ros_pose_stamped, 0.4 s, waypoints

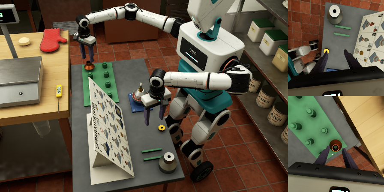R 541 -504 971, 0 1 -100, 45 -89 -1, 54. L 482 161 1021, 0 0 -100, 100 -5 0, 68. Base. Camera 967 785 1953, -40 -59 -70, -85 53 4
right_pose: {position: {x: 0.5415, y: -0.5038, z: 0.9709}, orientation: {x: -0.973, y: -0.229, z: 0.001, w: 0.003}}
right_gripper: {position: 0.0537}
left_pose: {position: {x: 0.4816, y: 0.1613, z: 1.0213}, orientation: {x: -0.726, y: -0.688, z: -0.003, w: 0.000}}
left_gripper: {position: 0.0684}
base: {forward: 0.0000, left: 0.0000, turn_left: 0.000}

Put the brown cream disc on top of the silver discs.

right_pose: {position: {x: 0.5411, y: -0.5012, z: 0.9402}, orientation: {x: -0.973, y: -0.229, z: 0.000, w: 0.003}}
left_pose: {position: {x: 0.4818, y: 0.1610, z: 1.0213}, orientation: {x: -0.726, y: -0.687, z: -0.003, w: 0.000}}
base: {forward: -0.0001, left: 0.0000, turn_left: 0.000}
